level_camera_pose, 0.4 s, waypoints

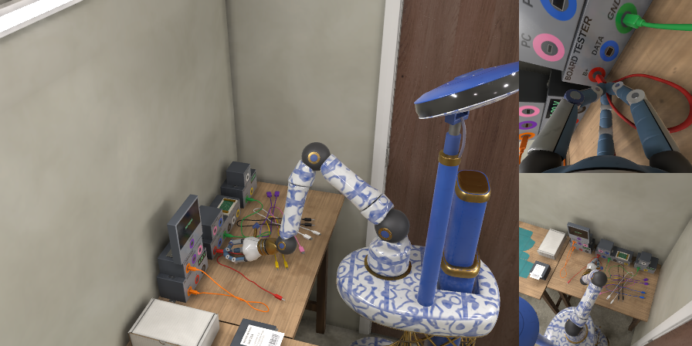R -176 1322 1530, -86 39 32, 36 92 -16, 0, tips 0 -5 147, 5 3 147, -5 4 148. Base. Camera 2189, -2 54 84, 100 4 0
R456831633414539532536592484000t500500500i500500500m500500500 B500500500

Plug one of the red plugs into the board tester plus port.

R453830634414539532536592484053t500532474i462478460m539476458
